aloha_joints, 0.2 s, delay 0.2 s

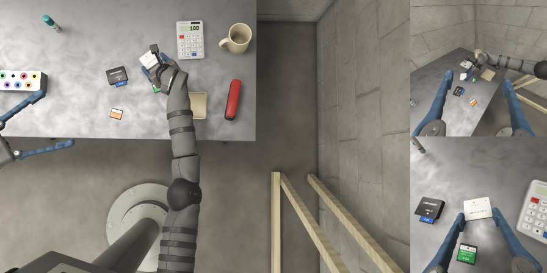R joints 68 -7 -50 28 -134 64 -52, 775 86 20, 35 51 -78, 82 -57 0, 68. L joints 47 63 -15 141 -128 81 -4, 476 185 363, 70 -56 -44, -67 -73 -14, 124. Camera 489 -200 1102, 8 2 -100, 31 -95 0
[0.816, 1.107, -0.259, 2.464, -2.228, 1.419, -0.078, 1.00, 1.188, -0.116, -0.874, 0.488, -2.331, 1.125, -0.909, 0.55]

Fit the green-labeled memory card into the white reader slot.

[0.924, 1.052, -0.415, 2.364, -2.205, 1.452, -0.279, 1.00, 1.180, -0.047, -0.908, 0.642, -2.355, 1.187, -0.872, 0.47]
